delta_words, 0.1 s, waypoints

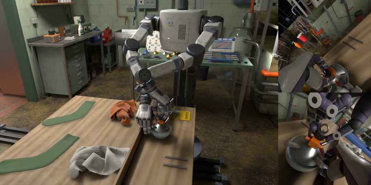R 34 639 929, 3 98 -18, -14 -18 -97, 13, tips 16 32 124, 24 60 125, 7 60 125, -11 43 56, -22 42 51. L 101 542 917, 0 100 0, -92 0 39, 24, tips 15 -27 124, 24 -64 126, 6 -66 125, -10 -40 66, -22 -39 60. Base. Camera 662, -1 41 91, 100 2 0

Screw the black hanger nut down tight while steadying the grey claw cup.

R right 0 tipaway 0 close 12t502518495i498491497m500494498r500500500l501499500 L down 1 cw 33 close 18t501487497i499508498m500509498r500500497l501499497 B500500500
